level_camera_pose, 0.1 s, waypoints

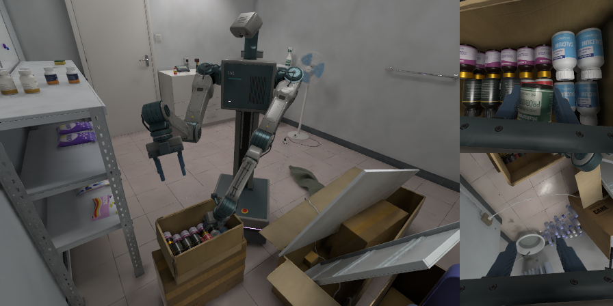R -178 418 612, 25 91 -32, 95 -18 25, 60. L -75 839 790, -39 87 30, 86 23 45, 46. Camera 1354, 1 47 88, 100 -3 0
R456605403525591468595482525060 L481710447461587530586523545046

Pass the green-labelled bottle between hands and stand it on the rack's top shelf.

L476699441454584529587537532036
